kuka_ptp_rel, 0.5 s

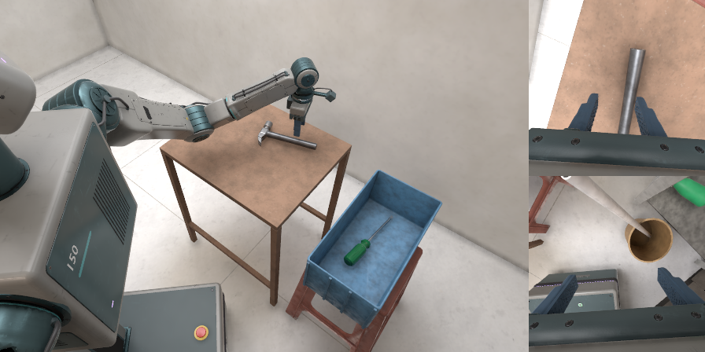R joints 6 0 108 0 -114 0, 474 -240 566, 0 0 -100, 0 -100 0, 110. L joints 28 39 83 38 -113 -30, 576 540 699, 0 0 -100, -43 -90 0, 50. Torso joints 553. Camera 373 -318 1486, 6 64 -77, 99 -11 -1

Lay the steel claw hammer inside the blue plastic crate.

R: PTP_REL {A1 0.05, A2 0.05, A3 -0.14, A4 0.08, A5 0.04, A6 0.03}
L: PTP_REL {A1 -11.51, A2 9.06, A3 9.02, A4 11.34, A5 5.05, A6 5.76}
